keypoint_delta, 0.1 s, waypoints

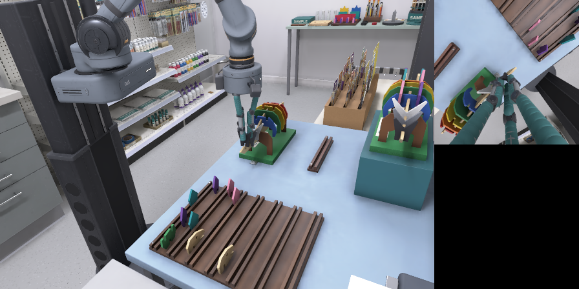R 42 411 767, -1 100 -1, -52 -1 -86, 11. Base. Camera 1342, -5 49 87, 100 9 0

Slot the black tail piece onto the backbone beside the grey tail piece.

R496506492502499503513501521 B500500500
